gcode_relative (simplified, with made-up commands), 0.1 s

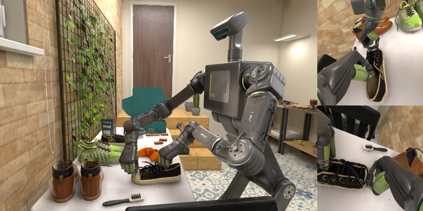R 493 -26 35, -21 -3 -98, 49 86 -13, 0, tips 17 39 105, 20 50 106, 6 44 68, -10 41 61, -22 40 55. L 367 1 65, 9 -20 -98, -99 -11 -7, 0, tips 14 -39 125, 17 -52 126, 6 -45 63, -10 -43 56, -22 -41 51. Base. Camera 643 811 467, -29 -95 -13, -96 29 2

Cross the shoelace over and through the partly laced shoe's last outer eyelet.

T2 G91 G1 X-2.4 Y1.9 Z-0.1 A0.9 B-0.3 C1.0 S0.0
